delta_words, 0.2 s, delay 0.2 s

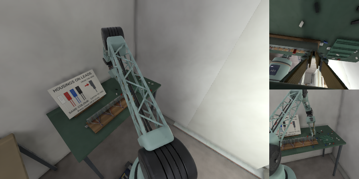R -95 727 887, 51 77 -39, 63 -3 78, 14. Camera 820, 0 65 76, 100 0 0

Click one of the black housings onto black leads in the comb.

R right 2 up 17 away 1 tipaway 0 open 1
